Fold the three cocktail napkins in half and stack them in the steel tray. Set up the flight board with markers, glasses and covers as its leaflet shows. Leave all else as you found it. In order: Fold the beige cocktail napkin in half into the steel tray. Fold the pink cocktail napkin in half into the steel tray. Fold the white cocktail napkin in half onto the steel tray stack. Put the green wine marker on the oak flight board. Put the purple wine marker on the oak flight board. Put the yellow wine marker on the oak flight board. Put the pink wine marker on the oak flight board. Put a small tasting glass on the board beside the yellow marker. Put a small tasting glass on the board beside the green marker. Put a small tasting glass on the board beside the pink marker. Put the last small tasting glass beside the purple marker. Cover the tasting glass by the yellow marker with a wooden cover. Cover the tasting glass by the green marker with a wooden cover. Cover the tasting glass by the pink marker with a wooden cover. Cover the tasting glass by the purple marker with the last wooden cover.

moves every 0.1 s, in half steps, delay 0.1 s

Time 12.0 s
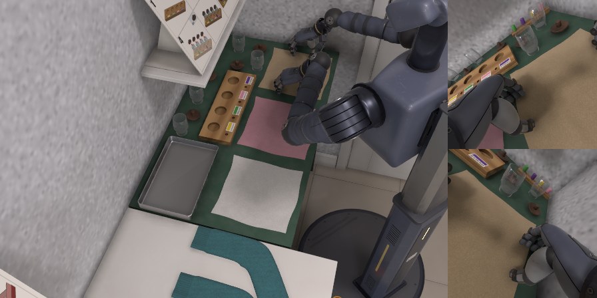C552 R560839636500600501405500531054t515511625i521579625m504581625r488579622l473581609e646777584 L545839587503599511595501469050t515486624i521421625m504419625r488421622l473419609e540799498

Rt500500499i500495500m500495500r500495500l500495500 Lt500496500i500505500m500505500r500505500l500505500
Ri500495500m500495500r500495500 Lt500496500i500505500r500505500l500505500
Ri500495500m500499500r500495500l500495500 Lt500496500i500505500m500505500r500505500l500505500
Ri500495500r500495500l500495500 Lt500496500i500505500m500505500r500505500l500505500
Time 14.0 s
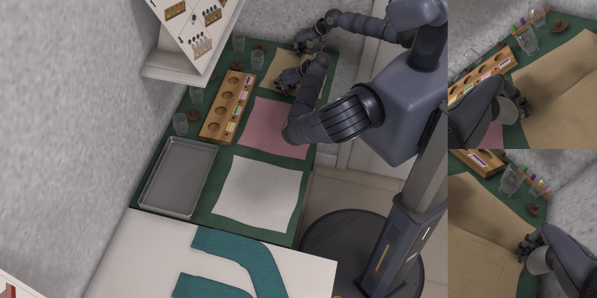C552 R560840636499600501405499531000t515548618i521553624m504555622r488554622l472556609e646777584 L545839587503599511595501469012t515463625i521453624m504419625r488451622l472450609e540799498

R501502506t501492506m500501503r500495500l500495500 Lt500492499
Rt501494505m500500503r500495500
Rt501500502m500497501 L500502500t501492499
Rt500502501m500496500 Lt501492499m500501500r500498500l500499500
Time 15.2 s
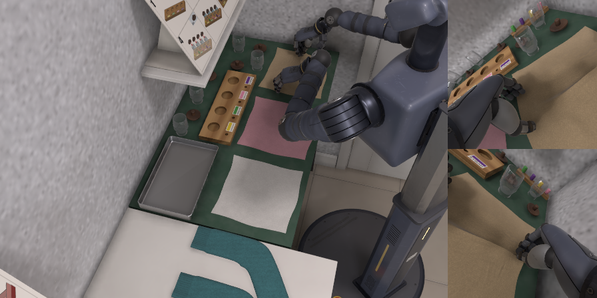C552 R560839636499600501405499532000t515549623i522555625m504549625r488547622l472549609e647777584 L544838587501600506595501468066t515493625i521413626m504411626r487412622l471413610e538797500

R500492500 L500494498494502503500i500499500e489486511
R500494500m501490495 L498494498
Rt505524486 L498496500496500502500l500499500e491490507
L500498500e493490505
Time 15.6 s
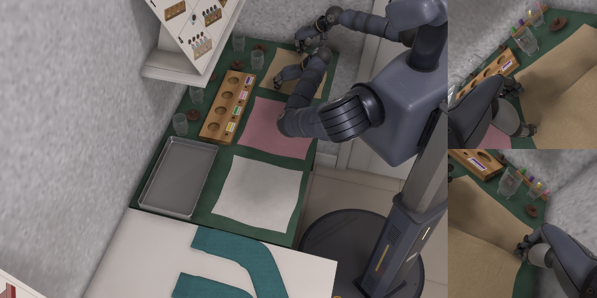C552 R561837636499600501405499531000t514558621i524551625m504547625r488547622l472549609e648776584 L544837586499600502594501466070t515496624i521411625m504411626r487410622l472409608e536795502

Rt500488504i497501500m499503500r500502500l500501500
R500500498t500485504r500504500l500504500
Rr500504500
Rt501497499i499494499m500501500
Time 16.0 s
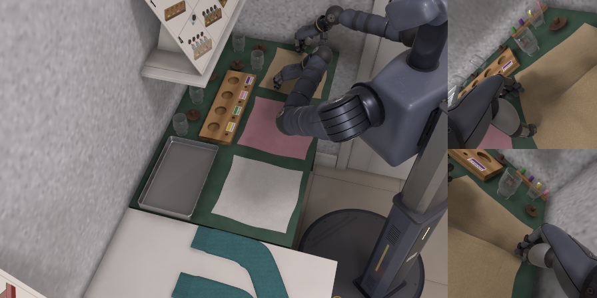C552 R561837636499600501405499531000t514556621i523553626m504548624r488548622l472550609e648776584 L544836586498600500594502467070t515496624i521411625m504411626r487410622l472408608e536793503

Rt500495500i500496500m500501501
Rt500491501i500499500m500502501
Rt499491502m499503502
Rt498491502i500501500
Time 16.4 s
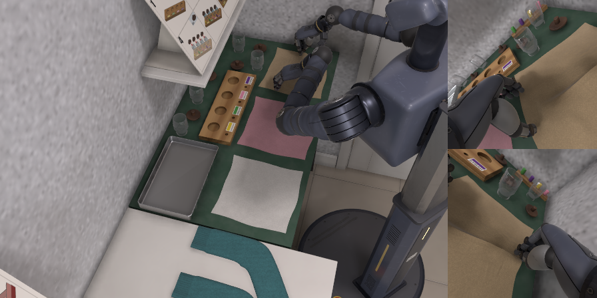C552 R561837636499600501405499531000t514553620i523551626m504546624r488551622l472553609e648776584 L544836586498600500594501467070t515496624i521411625m504411626r487410622l472408608e536793503

Rt498493501i501502500
Rt498492501i501504500m498505502r500502500l500501500 Lt500506500i500493500m500493500r500493500l500495498
Rt497482503i502511503m499514504r500509501l499508501 Lt500513500i500489501m500485500r500489500l500491496
Rt497470503i502524504m498525504r500520501l498518501 Li500490500r500489500l500491496
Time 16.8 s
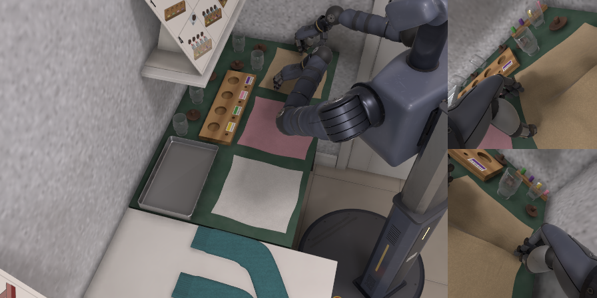C552 R561837636499600501405499531000t514551618i523549625m503545623r488552622l472554609e648776584 L544836586499600500594501467076t515499624i521407626m504408626r487407622l472406607e536793503

Rt497464503i503526504m498527504r500522500l501519500 Lt500508499i500495500r500492500l500493497
Rt499475501i500520501m500519500r499515500l501514500 Li500496499
Rt501489500i500507499m501510499r500505499l501509499
Rt502497501i499506499m501505499r500504499l500506499
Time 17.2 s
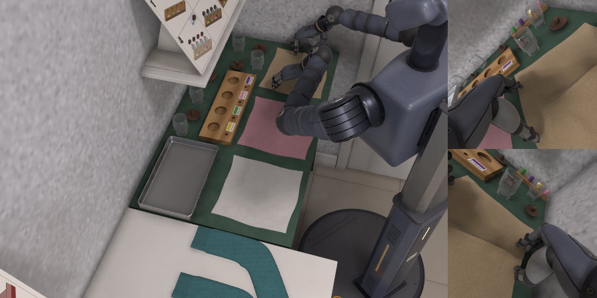C552 R561837636499600501405499531041t511517622i525573630m502573627r487574622l472574610e648776584 L544836586499600500594501467096t515509624i521398625m504396626r487397622l472399604e536793503

Ri498507498m501502499
Rt501501501i498505498
Rt501501501i498504498
Rt501501501i499502498m501500500
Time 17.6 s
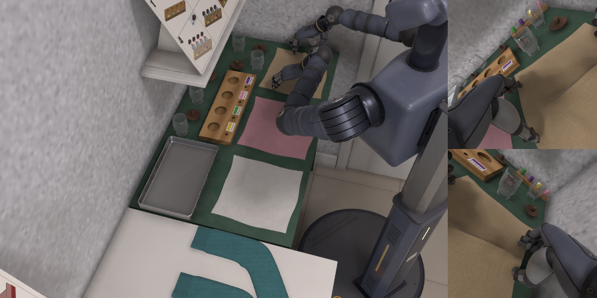C552 R561837636499600501405499531045t513516623i523576628m503576626r487577621l472578609e648776584 L544836586499600500594501467096t515510624i521396625m504396626r487397622l472399604e536793503

Ri499500498
hold
Rt501501501
hold
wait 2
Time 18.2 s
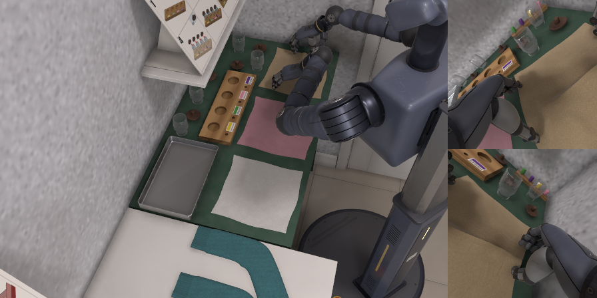C552 R561837636499600501405499531044t514517624i521577626m504576626r487577621l472578609e648776584 L544836586499600500594501467096t515510624i521396625m504396626r487397622l472399604e536793503

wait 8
L500502498
R500502500 L500504498
R498506500 L502506498
R498506498 L502506500500502500500
R498504498 L502506500
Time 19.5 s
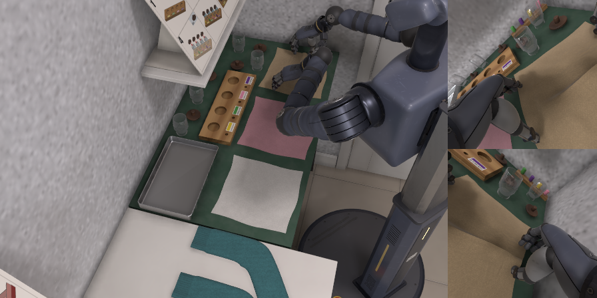C552 R561837636499600501405499531044t514517624i521577626m504576626r487577621l472578609e648776584 L544837586499600500594501467096t515510624i521396625m504396626r487397622l472399604e536794503

R500502500
R500502500
hold
hold
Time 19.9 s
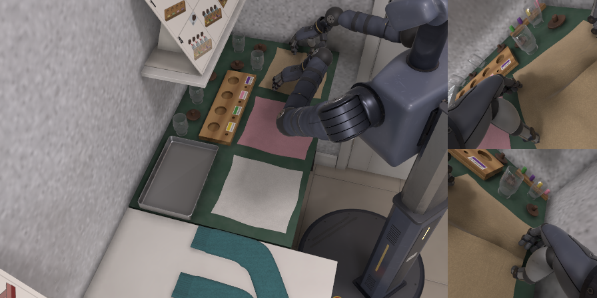C552 R560838636499600501405499532044t514518624i521577626m504576626r487577621l472578609e648777584 L545838586499600500594501466096t515510624i521396625m504396626r487397622l472399604e536794503

hold
L500502500
R500502498
R500504500
R500506500 L500500500
R500504500 L500502500
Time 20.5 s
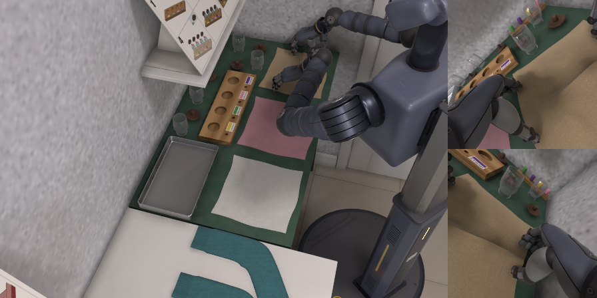C552 R560839636499600501405499531044t514518624i521577626m504576626r487577621l472578609e647777584 L545838586499600500594501466096t515510624i521396625m504396626r487397622l472399604e536794503

R500504498
R500502500
L500502498
R500502500
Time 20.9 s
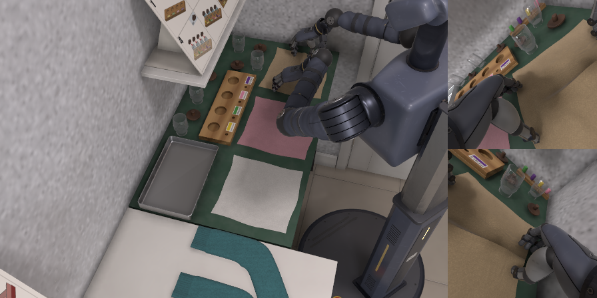C552 R560839636499600501405499531044t514518624i521577626m504576626r487577621l472578609e647777584 L545839586499600500594501466096t515510624i521396625m504396626r487397622l472399604e536794503

hold
hold
R500504500 L500502502
Rt501500500
L500502500
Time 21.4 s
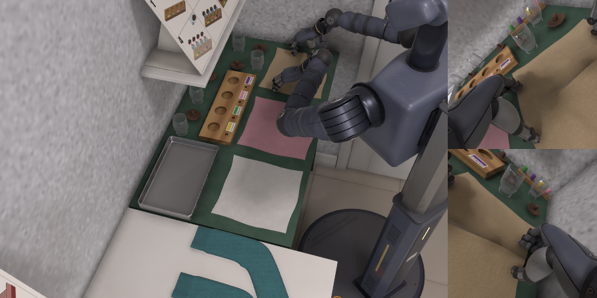C552 R560839636499600501405499531044t515517624i521577626m504576626r487577621l472578609e647777584 L545839586499600500594501466096t515510624i521396625m504396626r487397622l472399604e536794503

L498502500
L498504500
hold
L500502500
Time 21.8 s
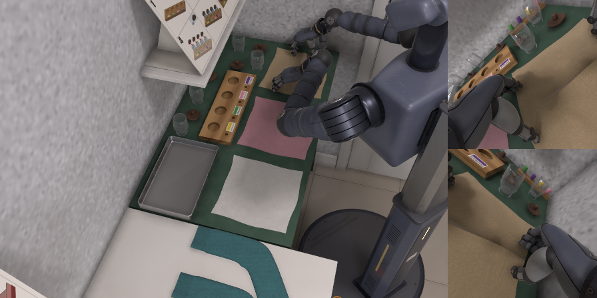C552 R560839636499600501405499531044t515517624i521577626m504576626r487577621l472578609e647777584 L544840586498600500594502466096t515510624i521396625m504396626r487397622l472399604e536794503

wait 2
Rt501493501i500506500m500507500r500507500l500507500
Rt501483500i500515500m500515500r500515500l501512500 L500502500m501500499
Rt502471498i500522499m500520500r501517500l501517497 L500504500
Rt502468496i500520499m500521499r501518500l501515495 Lt500499500
Rt502472493l500510496 L500504500
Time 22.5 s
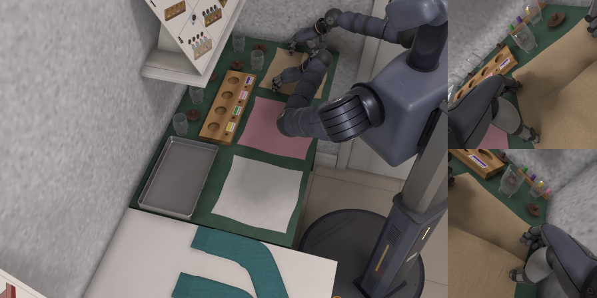C552 R560839636499600501405499531070t515505625i521590626m504589626r487590622l472591609e647777584 L544840586499600500594501466096t515510623i521396625m504397625r487397622l472399604e536794503

Rt500492498m500512499r500508500l499507497
R500504500t499504502i500502500m500508500r500505500l499505498 Lt501499500
R498504500t498509504 L500504500502500500500m500501501
Rt499507503
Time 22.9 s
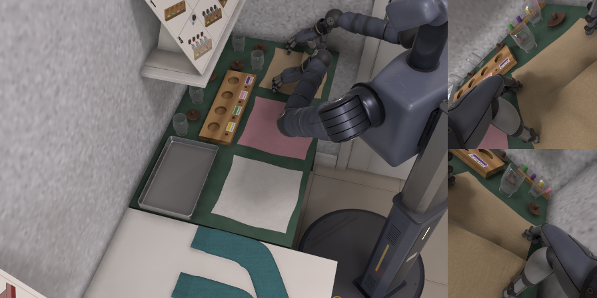C552 R560840636499600501405498531096t516483621i521603625m504603625r488602622l472601604e647777583 L545840586499600500594501466096t515510623i521396625m504396625r487397622l472399604e536794503

R498504502498498500500 L500504500500500500500t501498500
R500506502t500504501i499497501m501500500r500495500l500498501 Lt501498500
Rt500511503i499493502m500497500r500494500l500496502 Lt501496501m499502501
Rt500520504i499488502m500492500r500493500l500494503
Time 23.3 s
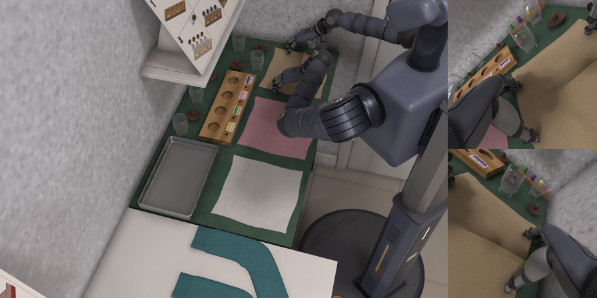C552 R561840636498600500405498531096t516488623i521603625m504605625r488603622l472602603e647777583 L545840586499600501594502466096t515509623i521396625m504396625r487397622l472399604e536794502

R498506500t500515503i500492501m500493500 Lt501497501
R498508500500500500500t500509502i500497500m500496500r500497500 L498506502
R498508500t500504501m500499500r500497500l500498501 Lm500503500
Rt500503500i500501499l500498501
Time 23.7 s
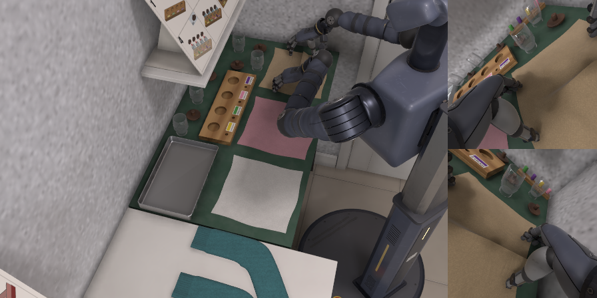C552 R561840636499600500405499531086t515495625i521594627m504599625r488596622l472597606e646777584 L545840586498600501594502466096t515508624i521396625m504396626r487397622l472399604e536794502

Rt500502500r499498500
Rt500501500i500502499 L498504500
R500506500i500501499r500498500l500499501
hold
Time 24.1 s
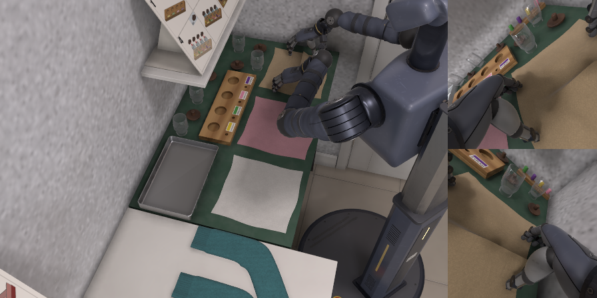C552 R560840636499600500405498531088t514494624i521595626m504598625r487594622l472595607e646777583 L545840586499600501594502466096t516508624i521396625m504396625r487397622l472399604e536794502

L498506500
Rm500499500r500499500l500499500
R500508500 Lm500503501
hold
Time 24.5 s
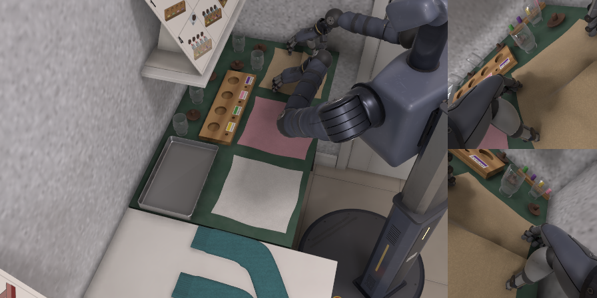C552 R560840636498600500405498531088t514494624i521595625m504598625r488592622l472592608e647777584 L545840586499600501594502466096t516508624i521396625m504396625r487397622l472399604e536794502

hold
Rt501502500 L500508500
Lt500497500
R500506500r500499500
Ri500499500 L498506500m499503500
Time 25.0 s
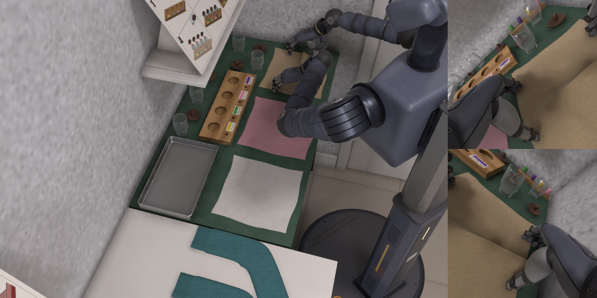C552 R560840636498600501405498531088t514493624i521595625m504598625r488592622l473589609e646777583 L545840586498600501594502466096t516508623i521396625m504396625r487397622l472399604e536794502

hold
Rr500499500
Rt501503501m500498501l499503499 L500506500
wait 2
Lm500504501
Lt500499501
R502508500
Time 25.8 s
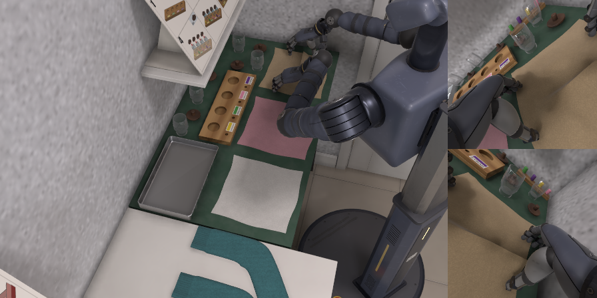C552 R560840636498600501405498531088t514493624i521595625m503597625r488590622l472590609e647777583 L545840586499600501594502466095t515506623i521396625m504396625r487397622l472399604e536794502

R502510500 L498508500
L500510500t500499500
R500512500
Lm500503501
hold
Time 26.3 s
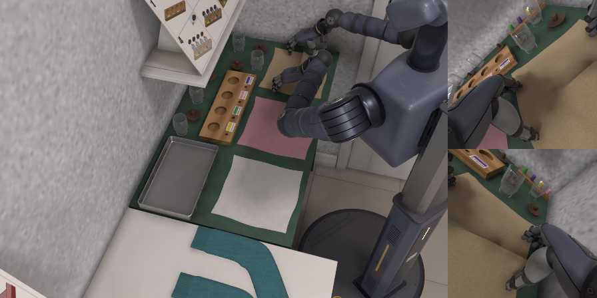C552 R560840636498600501405498531088t514493624i521595625m503597625r488590622l472590609e646778583 L545840586498600501594502466095t515506624i521396625m504397625r487397622l472399604e536794502

L500512500
hold
R502514500
hold
R502512500
hold
hold
hold
R500514500 L498510500
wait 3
Rt501510502i500497501m501497500 Lt500489502i500508500m500508500r500505500l500506503
Rt501522502i500490501m501494500 L500512500t500485501i500514500m500512500r500511500l500510505
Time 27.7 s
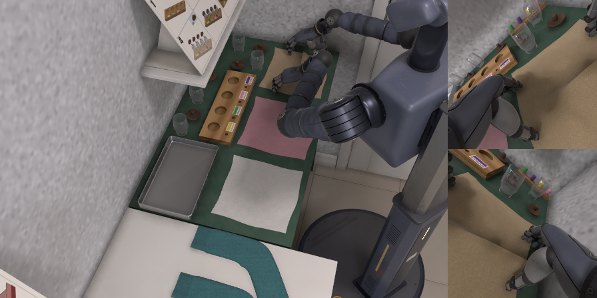C552 R560840636498600501405498531088t514492624i521594625m503597625r488590622l472591609e646778583 L545840586498600501594502466094t515506624i521397625m504397625r487397622l472399604e536794502

R502512500t502536501i500484501m501490500 Ll500510504
Rt502542499i500483500m500488500 Lt500499500i500512500m500513500r500511500l500510503
Rt502540497i500486499m500490500r500498500l500499500 Li500513500m500513500r500511500l500512501
Rt503537494i500488498m500491499r500493500l500495500 Li500513500m500512500r500511500l500514500
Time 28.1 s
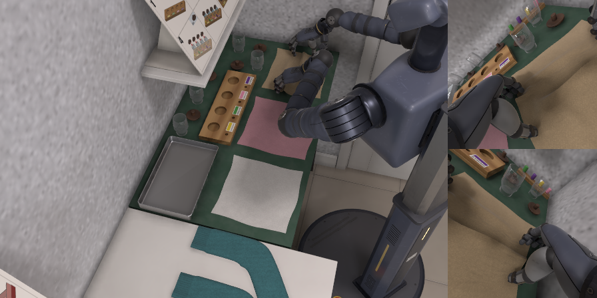C552 R562839636499600500405499531058t514509626i521578626m504587625r488590622l472591609e647777583 L545840586499600501594502466076t515501624i521413625m504407625r487410622l472412609e537794502

R492514503t503532491i500489497m500490498r500489500l500492500 L496512502i500512500m500512500r500511500l500511500
R494512501t503533488i500483495m500482497r500484500l500487499 Li500512500m500500501r500512500l500511500
R500500504500500500500t502522491i500485496m500483498r500483500l500485499 L500504502t500496501i500502500m500500501r500503500l500496500
R506498501t501510496i500488497m500486499r500486500l499488499 Lt500491501i500501500m500501500r500500499l500495500
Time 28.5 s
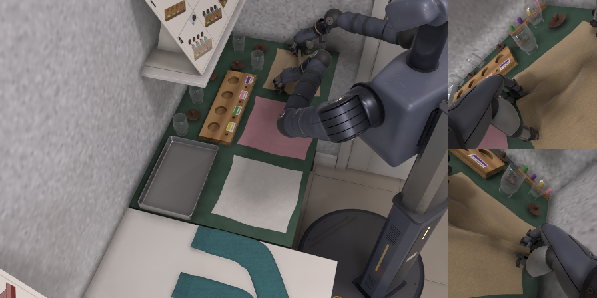C552 R560840636499600500405499531006t517546617i521561622m504573623r488577622l473577610e646777583 L544840586498600501594502466071t515505624i521424626m504414625r487424622l472427609e536794502

R506498503t501507498i500490498m500490499r500490500l500491500 L504504500t500491501r500498499
Rt501509497i499488497m500493500r500492500l500492500
Rt501511496i499487496m500494499r500494500l500494500
Rt500506498i499489497m500495500r500494500l500495500 Lt501481501i500508499m500505500r500501500l500501500
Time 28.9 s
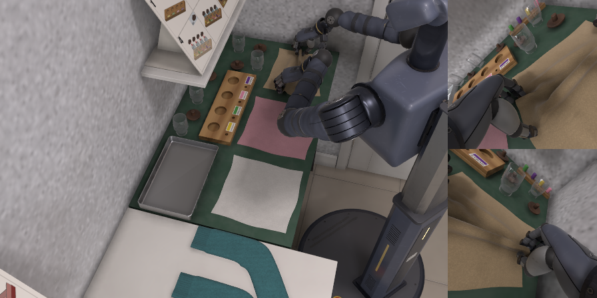C552 R561840636499600500405499531000t517546618i521560624m504561623r488563622l473565609e647777584 L545840586499600501594502466066t515500624i521424626m504414625r487423621l472421609e536794503

Rt500500501i500492498m500497500l500496500 Lt502468498i500515497m500509499
Rt499496503i500494500m500499501r500496500l500496500 Lt502461495i500518496m500510499l500502500
R498502500t499494503i500495499r500497500l500497500 L494506499t503464493i499515496m500510498r500504500l500504500
Rt499494503i500497500r500497500l500497500 Lt503472490i499517496m500515498r500512500l500512500
